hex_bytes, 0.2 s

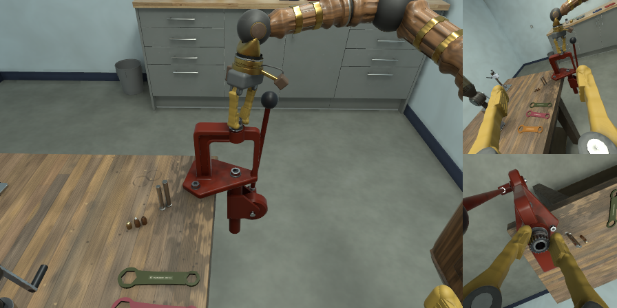R 19 422 646, -14 98 -17, -57 -22 -79, 26. L 125 255 105, -37 7 93, 92 19 35, 100. Camera 620, 0 63 77, 100 0 0

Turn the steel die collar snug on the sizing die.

7F58058017FF8057F895D8018047FE800800800000
